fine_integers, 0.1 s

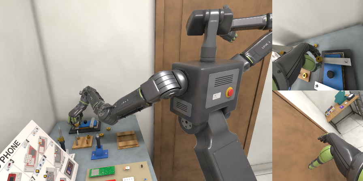R 217 -383 585, 82 -55 -15, -57 -80 -20, 96, tips 15 -12 123, 21 106 124, 4 106 125, -13 107 122, -28 104 102. L 531 518 61, 0 0 -100, 17 -99 0, 23, tips 15 -29 124, 23 -67 125, 6 -67 125, -10 -41 65, -21 -39 59. Base. Camera -447 625 578, 83 -46 -32, -49 -87 -2
21654,-38318,58533,20310,-8575,18689,9600,1494,-1205,12306,2111,10566,12424,394,10633,12532,-1255,10669,12162,-2813,10437,10222,53134,51752,6056,31295,2700,29,2302,1513,-2876,12361,2338,-6663,12501,628,-6693,12450,-975,-4062,6515,-2107,-3947,5885,0,0,0

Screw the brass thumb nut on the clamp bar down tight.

21690,-38336,58522,20311,-8562,18681,9600,1492,-1200,12307,2112,10562,12425,393,10631,12533,-1256,10666,12164,-2814,10435,10224,53093,51589,6127,30856,5959,-122,2208,1513,-2476,12461,2338,-6263,12601,628,-6393,12550,-980,-4022,6611,-2062,-3938,5973,-14,-6,0
